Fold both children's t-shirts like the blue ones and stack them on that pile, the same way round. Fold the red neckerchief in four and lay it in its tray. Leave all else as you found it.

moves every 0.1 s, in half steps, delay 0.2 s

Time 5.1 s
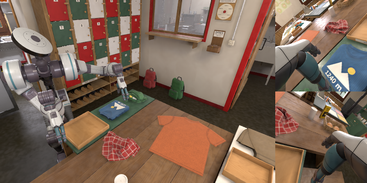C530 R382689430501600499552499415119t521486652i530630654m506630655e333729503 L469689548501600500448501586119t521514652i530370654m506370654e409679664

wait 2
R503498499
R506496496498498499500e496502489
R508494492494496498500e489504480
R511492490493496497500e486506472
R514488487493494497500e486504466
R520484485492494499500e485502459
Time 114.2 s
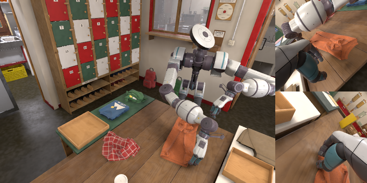C530 R596720405482598511450500413019t522538653i530577655m506579654e567667526 L658691486500600500582500557040t522472653i529412655m506412655e793647517

Rt500505500i500494500m500495500
Rt500505500i500494500m500495500
Rt500505500i500493500m500495500
Rt500505500i500493499m500495500
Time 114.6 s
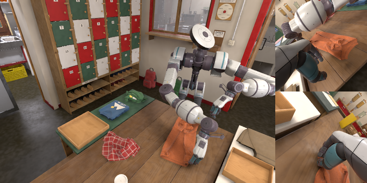C530 R596720405482598511450500413007t521544654i530570655m506572655e567667526 L658691486500600500582500557040t522472653i529412655m506412655e793647517

Rt500506500i500494499m500495500
Rt500507499m500494499
Rt500504499m500494500
Rt501507498i500495499m500498499
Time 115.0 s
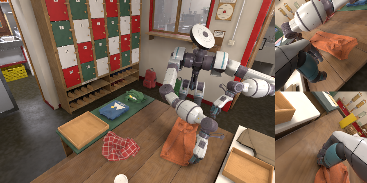C530 R596720405482598511450500413000t521547654i530565655m506567655e567667526 L658691486500600500582500557040t522472653i529412655m506412655e793647517

Rt501511497i500493498m500498499
Rt501516495i500491497m500497497
Rt502516495i499491497m500495498
hold
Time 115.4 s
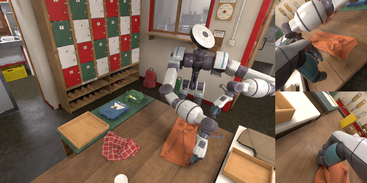C530 R596720405482598511450500413000t521549654i530561655m506565655e567667526 L658691486500600500582500557040t522472653i529412655m506412655e793647517

Rt502515495
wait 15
R500498500498500499500
R497492501496500494500
R495486502492500488500
R489482504488500482500m501496497
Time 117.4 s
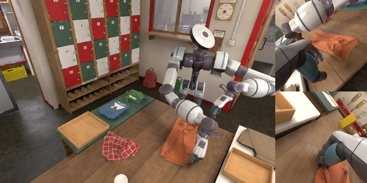C530 R596719405483598510450500413000t520550654i530562655m505565655e567667527 L658691486500600500582500557040t522472653i529412655m506412655e793647517

R483480504486500477500
R476478505484500471500
R472480505484500471500
R466482507484500471500e440524544
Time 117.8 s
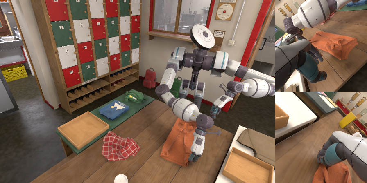C530 R595716405494600503450500413000t520550654i530562655m505565655e559670531 L658691486500600500582500557040t522472653i529412655m506412655e793647517

R464488508482500471500
R460492507482500471500
R460500507484500471500
R460502507484500471500
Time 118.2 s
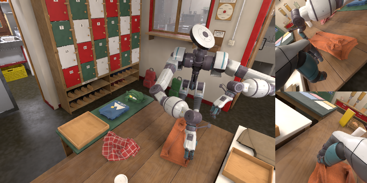C530 R589712406515598491450499413000t520550654i530562655m506565654e547676540 L658691486500600500582500557040t522472653i529412655m506412655e793647517

R462510508482500471500
R465516507482500471500
R469522506482500471500e475540548
R474524504482500471500
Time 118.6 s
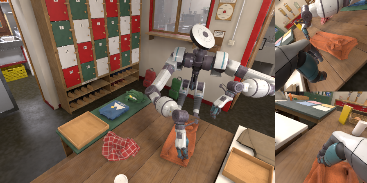C530 R583711407532593481450499413000t520550654i530562655m506565654e539684550 L658691486500600500582500557040t522472653i529412655m506412655e793647517

R481526505485500474500
R489524504488500477500
R493518501489500484500
R496512500493500491500
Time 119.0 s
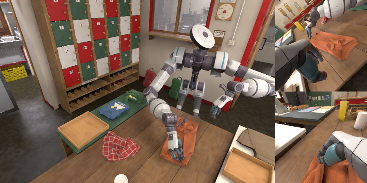C530 R577715407550581470450499413000t520550654i530562655m506565654e535692559 L658691486500600500582500557040t522472653i529412655m506412655e793647517

R499506502496500494500
hold
R500502500
hold
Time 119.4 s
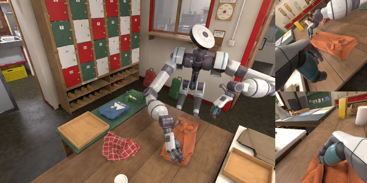C530 R576718407558574466450499413000t520550654i530562655m506565654e535695562 L658691486500600500582500557040t522472653i529412655m506412655e793647517

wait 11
R497500501
R494500504t502507497i500498499m500502499
R491500505t501492499i500511501m500512500
R491500505t501484499i500520500m500514499
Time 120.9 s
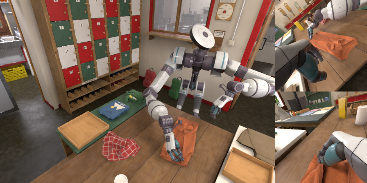C530 R576718408559573465450499413000t520550654i530562655m506565654e535696563 L658691486500600500582500557040t522472653i529412655m506412655e793647517

R492500503t501480500i500515499m500517501
R492500503i500514500
R491500505t500493501i500507500
R491500505t500498500
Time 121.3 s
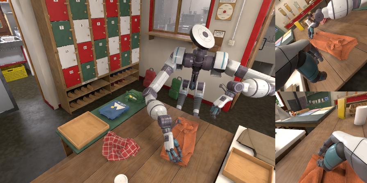C530 R574718409559573465450499413020t521538653i530578655m505579654e534696564 L658691486500600500582500557040t522472653i529412655m506412655e793647517

R491500505
R491500505
hold
hold
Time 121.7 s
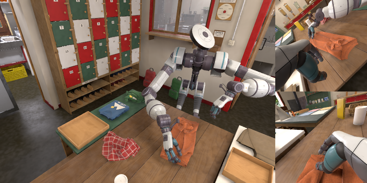C530 R573718409559573465450499413034t522531653i530585655m505585655e533696565 L658691486500600500582500557040t522472653i529412655m506412655e793647517

hold
Lm500501500
R498496499 Lt500497500i500503500m500503500
R496490500 Lt500496499m500502499
R491482501 Lt500499500i500501500m500502500
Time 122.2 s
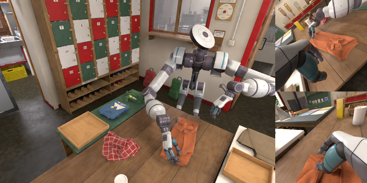C530 R572718410559573465450499413034t522531653i530585655m505585655e532696565 L658691486500600500582500557040t522472653i529412655m506413655e793647517

R488474502 Lt500499500i500501500m500501500
R488468503e485482500 Lt500494499i500504499m500503499
R486466507 Lt500500501i500501500m499500500
R487470510502500501500 Lt500498500i500501500m500501500
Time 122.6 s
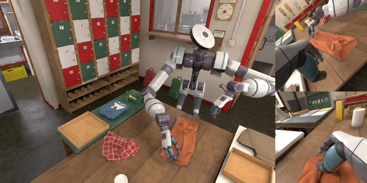C530 R570714410559573465450499413034t522531653i530585655m505585655e531694565 L658691486500600500582500557035t522470653i529414654m506415655e793647517

R487476514501498503500 Lt500502501i500498501m500498501
R492478518503496508500 Lt500501500
R494478524505492513500 L497500501m500499500
R499478532504490515500 L495500502
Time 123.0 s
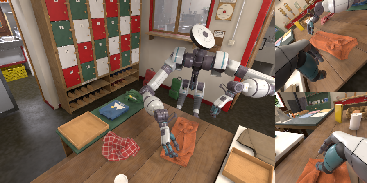C530 R567708413558574466451499413034t521531653i530585655m505585655e528691566 L658691486500600500582500557033t522468653i529415655m506416655e793647517

R499480539504490517500 L490500502
R503482545505490518500 L488502503
R505482550506490516500 L488502503
R509484554506490516500e467480525 L488502503
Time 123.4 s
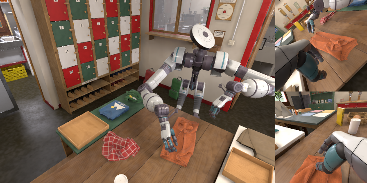C530 R567704419552580471455496411034t521531653i530585655m505585655e523688569 L657691486500600500582500557034t521469653i529415655m506415654e792648516

R510486559506490516500 L485502504
R511484561504490515500 L483502504
R511486561504490515500 L483502504e485504485
R514488565506490516500 L482504505
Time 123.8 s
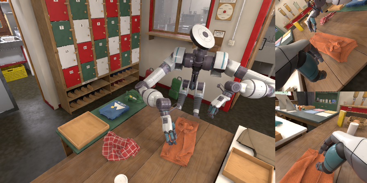C530 R568701430543587477462494408034t521531653i530585655m505585655e517685574 L654691487500600500582500557034t521469653i529415655m506415654e789650513

R515490565506490516500 L481504505
R516492564506490516500e476480525 L481504505
R519494563506490516500e477478523 L481504505
R520492561506490516500 L481504505
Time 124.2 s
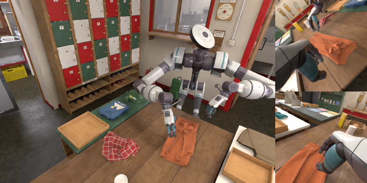C530 R570699444534592482469492405034t521531653i530585655m505585655e511682581 L650692488500600500582500557034t521469653i529415655m506415654e786652510

R520496561507490514500 L482504505
R520498559506492511500 L482504505
R523500562507492509500 L478506506
R530502567505492509500 L476508505
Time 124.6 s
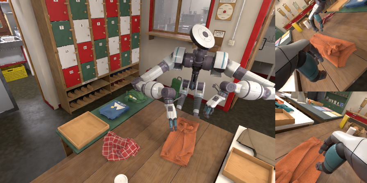C530 R574698459523597487477493403034t521531653i530585655m505585655e507679586 L646693489500600500582500557034t521469653i529415655m506415654e782654507

R535502571505494509500e486492522 L473510506
R538504578505494509500 L473512508500498500500
R540504578505494509500 L470512509
R542508579506494507500 L470512509
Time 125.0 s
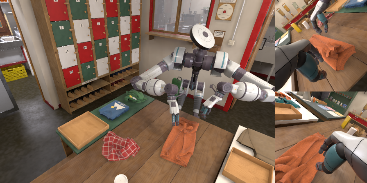C530 R579698472517598490481494402034t521531653i530585655m505585655e504678591 L641694490500600500582500557034t521469653i529415655m506415654e777658504

R543508577508494508500 L471514507
R542508575508492508500e495498507 L471516507500498500500
R542510570505492509500e496498505 L473518508
R538510564505494509500e500502500 L475518507498498499500
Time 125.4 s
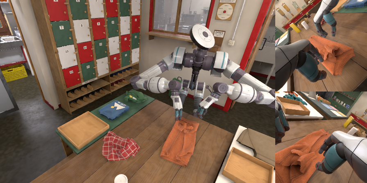C530 R589700491511599494486496401034t521531653i530585655m505585655e503679595 L634697492500600500581500558034t521469653i529415655m506415654e770662500

R535510556505494509500e504504495 L478518506
R530512546506494507500 L482518505500498500500
R524514536506494507500 L486520503
R517514522506494507500 L490520502
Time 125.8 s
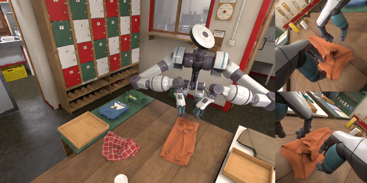C530 R595702503505600497490497401034t521531653i530585655m505585655e503679596 L629701493500600500581500559034t521469653i529415655m506415654e764667497

R508514512504494506500 L495520502
R505518504503496503500 L500522500
R501522503 L500526500
R500526500 L500528500
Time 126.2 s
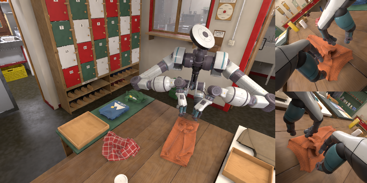C530 R598705508500600500495500400034t521531653i530585655m505585655e504681594 L627705494500600500580500560034t521469653i529415655m506415654e762670497

R498530499 L500528500e504506506
R500530500 L500528500e504506506
R500526500 L500524500e504508506
R500518500 L500518500e502508505
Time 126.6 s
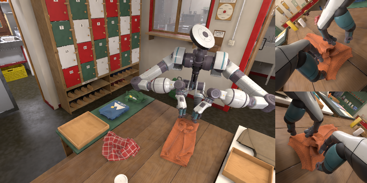C530 R599711508500600501495501400034t521531653i530585655m505585655e505683596 L627711494500600500580500560034t521469653i529415655m506415654e763672499

R500512500 L500510500e503504503
L500504500e502502501
hold
hold
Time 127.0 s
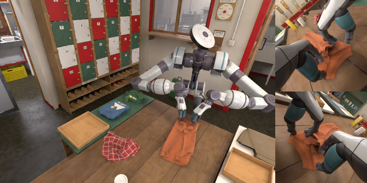C530 R599714508500600501495501400034t521531653i530585655m505585655e505684598 L627715494500600500580500560034t521469653i529415655m506415654e763673500

L500500500
R500502500 L500502500
R503510503 L500510500
R507520505 L498520499
R508524506 L497526501
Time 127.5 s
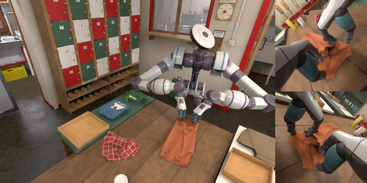C530 R599714508500600501495501400034t521531653i530585655m505585655e505685598 L627715494500600500580500560034t521469653i529415655m506415654e763673500

R508524506 L497524501
R505518504 L500518500
R502510501 L500510500
R500506500 L500506500
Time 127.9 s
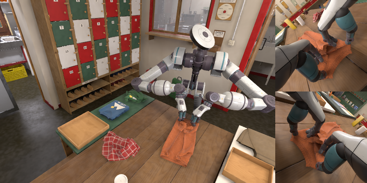C530 R600718509500600501495501400034t521531653i530585655m505585655e506687599 L627719494500600500580500560034t521469653i529415655m506415654e763676501

R500506500 L500506500
R500506500 L501506498500498500500
R500506500 L500506500
R500506500 L500506500
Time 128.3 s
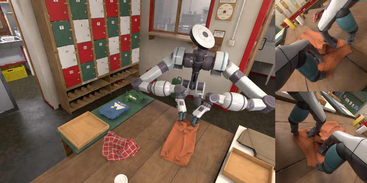C530 R600721510500600501495501400034t521531653i530585655m505585655e506688600 L627721494500600500580500560034t521469653i529415655m506415654e763676501

hold
Li501500499
hold
Rm501500500
hold
Rt500501500i500498500m500499500 Lt500499500i500499501m500501501
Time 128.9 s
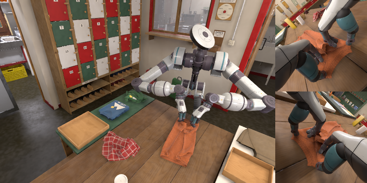C530 R600721510500600500495500400034t521531653i530585655m505585654e506689600 L627722494500600500580500560034t521469653i530415654m506415654e763677502

R498506499t500504500i500495500m500495500 L500506500t500495500i500502501m500504500
Lm500505500
Rt500504500i500494500m500495500 L501506498t500495500i500504500m500505500
Rt500504500i500494500m500495500 Lt500496500i500505500m500505500
Ri500494500m500495500 Lt500496500i500505500m500505500
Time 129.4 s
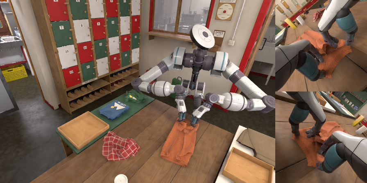C530 R600721509500600500495500400027t522534653i530581655m506581654e506689600 L627722494500600500580501560027t522465653i530416655m506419654e763677502

Rt500503500i500493500m500495500 L502508501t500496500i500505500m500505500
Rt500504500i500493499m500495500 Lt500496500i500506500m500505500
R499508502i500493499m500495500 Lt499495500i500506500m500505500
Rt499504500i500493499m500495500 L502506501t499495500i500506500m500505500
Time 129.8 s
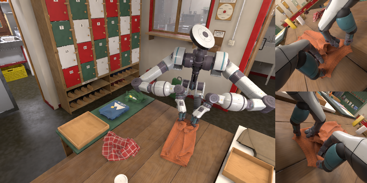C530 R600721509500600500495500400019t522537653i530576655m506576655e506689600 L627722493500600500580501560019t522461653i530421655m506424654e763677502

Rt499504500m500495500 Lt499495500i500506500m500505500
R500506500t499504500i500494500m500495500 Lt500495500i500506500m500505500
Rt500505500i500494500m500495500 Lt500494500i500507500m500505500
R499506502t500505500i500494500m500494500 Lt500494500i500507500m500505500
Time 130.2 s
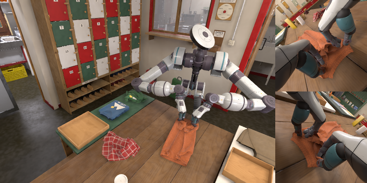C530 R600721509500600500495500400007t521542653i530569655m506570655e506689600 L627722493500600500580501560007t521456654i530428655m506430655e763677502

Rt500505500i500493499m500494500 L502508501t500494500i500508499m500506500
Rt500505500m500494500 Lt500493499i500508498m500506499
Rt500507499m500498499 Lt500495499i500505498m500501499
Rt500509497i499492497m500496498 Lt501490496i499508497m500503498
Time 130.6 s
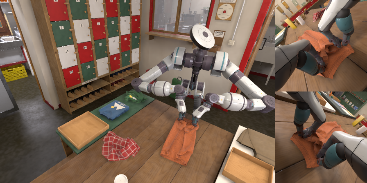C530 R600721509500600500495500400000t521544654i530565656m506565655e506689600 L627721493500600500580501560000t521451654i530434656m506435655e763677502

Rt501517495i499488496m500494497 Lt501483494i499511496m501505497
Rt502522492i499485494m501491496 Lt502479492i499514495m501507497
hold
R498508499 L501506498
Li498513495
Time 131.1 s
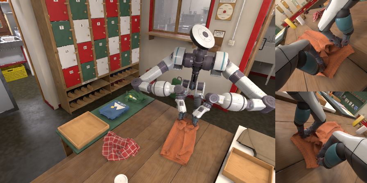C530 R600721509500600500495500400000t521544654i530563655m505563655e506689600 L627722494500600500580500560000t522448653i530437655m506435654e763677502

R498506499
L501508498
L500506496
R499506497
R497506497 L500508496500500500500
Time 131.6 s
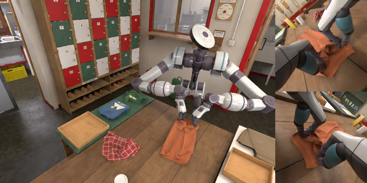C530 R600721509500600500495500400000t522545654i531563655m506563655e506689600 L627722493500600500580500560000t521448653i530437655m506436654e763677502

hold
R497508497 L500506496
hold
R497506497
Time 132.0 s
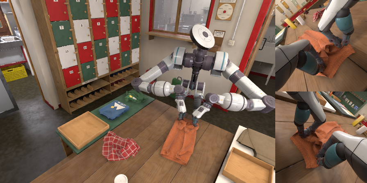C530 R600721509500600500495500400000t522545654i531563655m506563655e506688600 L626722493500600500580500560000t521449653i530437655m506436654e763677502

L500508496
hold
hold
R496508498 L501506498
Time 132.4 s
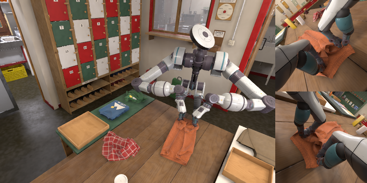C530 R600721509500600500495500400000t522545654i531563655m506563655e506689600 L626722493500600500580500560000t521449653i530437655m506436654e763677501

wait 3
R498506499
hold
hold
R497502497 L500502496
R495496496502500501500 L499496493503500499500
R492484492504500500500 L498484490503500497500
R491470490505500498500 L497470488505500498500
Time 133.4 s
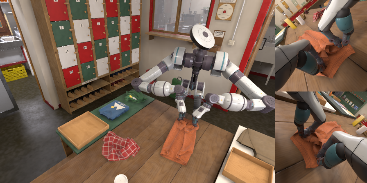C530 R600721508500600500495500400000t522545654i531563655m506563655e506688600 L626721492500600500580500560000t521449653i530437655m506436654e763677501

R490458487506500496500 L496460485506500496500
R490454487506500496500 L496456485506500496500
R490458487506500496500 L494458484506500496500
R492464488505500498500 L495464487505500498500
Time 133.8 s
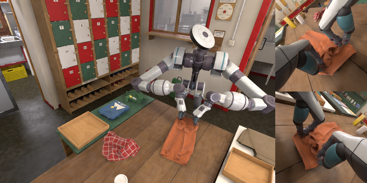C530 R598714506502600504495504400000t522545654i531563655m506562655e506686597 L626715490502600504580496560000t521449653i530437655m506436654e761675499

R495474491505500498500e496480483 L497474492505500498500
R496484494 L498484495
R498492499 L499492497
R500498500
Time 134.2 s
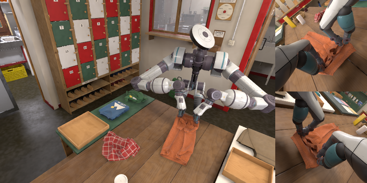C530 R596708504504600508496508400000t522545654i531563655m506562655e505682593 L625708488504600508580492560000t521449653i530437655m506436654e758671496

hold
hold
R497494497503500499500 L498494495501500498500
R495484491 L496484489503500497500
R489470480506500496500 L491468481506500496500e482478481
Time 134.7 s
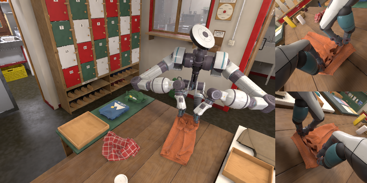C530 R596707504504600508496508400000t522545654i531563655m506562655e505681593 L625708487504600508580492560000t521449653i530437655m506436654e758671495

R485460470509500495500 L487458475511500496500
R481452459511500494500 L481448463512500492500
R477450453514502493500 L478448456515500491500
R474454450515502491500 L476450450514500493500
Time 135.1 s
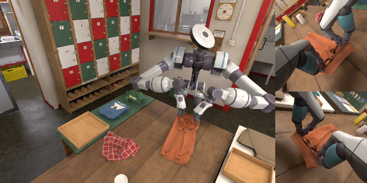C530 R594701501506599512496512401000t522545654i531563655m506562655e505678589 L623702484506599512579488560000t521449653i530437655m506436654e754667492

R473458447514500493500 L475458448514500493500
R470462443514500493500 L471462446514500493500
R468464438512500492500 L467464440512500492500
R465468435512500492500e511472459 L467468436512500492500e438474473
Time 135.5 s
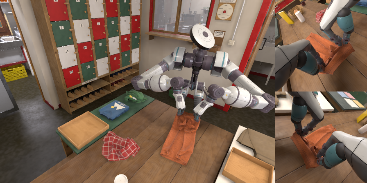C530 R590692491512597522496523403000t522545654i531563655m506562655e506672581 L619691475512597522578477558000t521449653i530437655m506436654e744663486

R465474435511500494500e515470456 L465474435512500492500e437474475
R465482435513500495500 L465482435511500494500e435478479
R465492435512500492500 L465494435511500494500e434484482
R465502435511502494500 L465504435511500494500e435488485
